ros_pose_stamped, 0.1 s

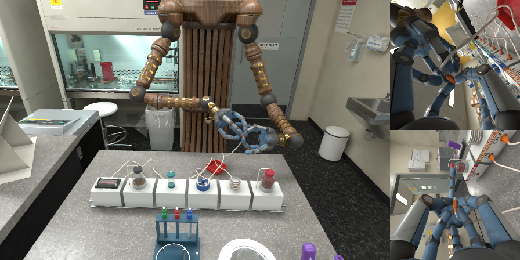R 599 168 237, 73 63 -28, -60 38 -70, 30, tips 0 -24 179, 24 0 178, 0 25 179, -25 0 179. L 627 174 230, 11 -99 10, -13 -12 -98, 6, tips 0 13 162, 116 0 177, 1 -13 162, -115 0 177. Base. Camera 1659 -47 812, -88 -2 -47, -3 100 2
right_pose: {position: {x: 0.5985, y: 0.1677, z: 0.2370}, orientation: {x: -0.555, y: 0.577, z: -0.033, w: 0.598}}
right_gripper: {position: 0.0296}
right_thumb: {thumb_x: 0.0000, thumb_y: -0.0244, thumb_z: 0.1788}
right_index: {index_x: 0.0244, index_y: -0.0003, index_z: 0.1785}
right_middle: {middle_x: -0.0001, middle_y: 0.0248, middle_z: 0.1789}
right_ring: {ring_x: -0.0250, ring_y: 0.0001, ring_z: 0.1786}
left_pose: {position: {x: 0.6268, y: 0.1745, z: 0.2297}, orientation: {x: 0.085, y: -0.665, z: 0.742, w: 0.012}}
left_gripper: {position: 0.0063}
left_thumb: {thumb_x: 0.0000, thumb_y: 0.0127, thumb_z: 0.1620}
left_index: {index_x: 0.1156, index_y: 0.0000, index_z: 0.1770}
left_middle: {middle_x: 0.0007, middle_y: -0.0132, middle_z: 0.1619}
left_ring: {ring_x: -0.1154, ring_y: 0.0000, ring_z: 0.1768}
base: {forward: 0.0000, left: 0.0000, turn_left: 0.000}

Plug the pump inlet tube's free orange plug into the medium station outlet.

right_pose: {position: {x: 0.5993, y: 0.1698, z: 0.2356}, orientation: {x: -0.523, y: 0.576, z: -0.024, w: 0.628}}
right_gripper: {position: 0.0250}
right_thumb: {thumb_x: 0.0000, thumb_y: -0.0209, thumb_z: 0.1788}
right_index: {index_x: 0.0219, index_y: -0.0003, index_z: 0.1785}
right_middle: {middle_x: -0.0001, middle_y: 0.0213, middle_z: 0.1789}
right_ring: {ring_x: -0.0220, ring_y: 0.0001, ring_z: 0.1786}
left_pose: {position: {x: 0.6270, y: 0.1745, z: 0.2295}, orientation: {x: 0.086, y: -0.665, z: 0.742, w: 0.012}}
left_gripper: {position: 0.0000}
left_thumb: {thumb_x: 0.0000, thumb_y: 0.0048, thumb_z: 0.1561}
left_index: {index_x: 0.1162, index_y: 0.0000, index_z: 0.1772}
left_middle: {middle_x: 0.0002, middle_y: -0.0008, middle_z: 0.1524}
left_ring: {ring_x: -0.1155, ring_y: 0.0000, ring_z: 0.1768}
base: {forward: -0.0001, left: -0.0001, turn_left: 0.000}
